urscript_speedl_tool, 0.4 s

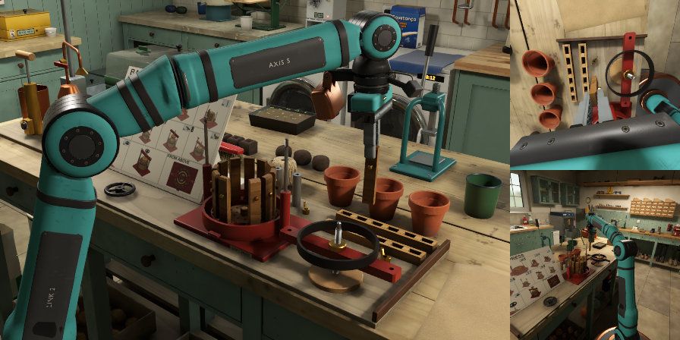R 231 409 1063, 7 100 -4, -48 0 -88, 11. Camera 660, 0 39 92, 100 0 0

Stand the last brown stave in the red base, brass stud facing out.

speedl(in_tool([-0.266, 0.092, -0.075, 0.02, -0.02, -0.40]), a=5)
rq_move(255)
